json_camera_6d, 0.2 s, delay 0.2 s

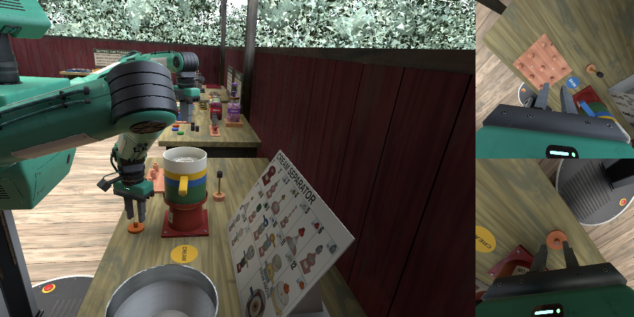R -312 177 860, -5 93 36, -93 -17 32, 32. L -202 -156 1096, -6 93 37, 75 29 -60, 24. Base. Camera 537, 6 -93 -37
{"right": {"position": [-0.312, 0.177, 0.860], "rotation": [-0.360, 0.318, -0.877, -0.931, -0.173, 0.320], "gripper": 0.032}, "left": {"position": [-0.202, -0.156, 1.096], "rotation": [0.657, -0.240, 0.714, 0.751, 0.285, -0.595], "gripper": 0.024}, "base": [0.000, 0.000, 0.000]}

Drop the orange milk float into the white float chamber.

{"right": {"position": [-0.317, 0.194, 0.869], "rotation": [-0.360, 0.318, -0.877, -0.931, -0.173, 0.320], "gripper": 0.032}, "left": {"position": [-0.202, -0.156, 1.096], "rotation": [0.657, -0.241, 0.714, 0.751, 0.286, -0.595], "gripper": 0.024}, "base": [0.000, 0.000, 0.000]}
